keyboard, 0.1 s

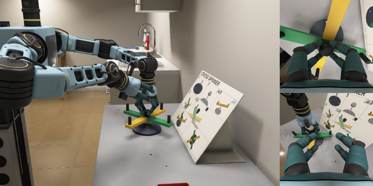R 16 272 893, 55 50 66, 77 -1 -64, 46, tips 19 -31 131, 19 31 131, -19 31 131, -19 -31 131. L 36 410 1064, 0 100 0, 92 0 -39, 15, tips 20 15 129, 19 -17 130, -19 -15 129, -19 15 130. Base. Camera 502, 0 29 96, 100 -1 0

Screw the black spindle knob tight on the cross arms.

L> x15 middle 0 -1 2
